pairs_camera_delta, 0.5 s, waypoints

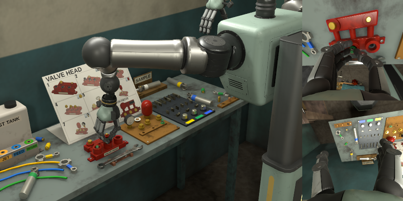R 299 -341 1789, 3 90 43, -77 30 -57, 126, tips 0 -75 145, 23 74 147, 0 74 147, -23 74 147. L -177 150 1573, -8 92 38, 87 -12 48, 8, tips 0 12 145, 23 -9 145, 0 -14 147, -23 -8 145. Base. Camera 873, -3 -90 -43

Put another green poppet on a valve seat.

R: position x=+0 y=+0 z=+0 rotation rx=+0.0 ry=+0.0 rz=+0.1 | L: position x=+0 y=+3 z=+2 rotation rx=+0.0 ry=-0.2 rz=+0.0 grip=+9 thumb thumb_x=+0 thumb_y=+6 thumb_z=+0 index index_x=+0 index_y=-6 index_z=+0 middle middle_x=+0 middle_y=-6 middle_z=+0 ring ring_x=+0 ring_y=-6 ring_z=+0 | base forward=+0 left=+0 turn_left=+0.0
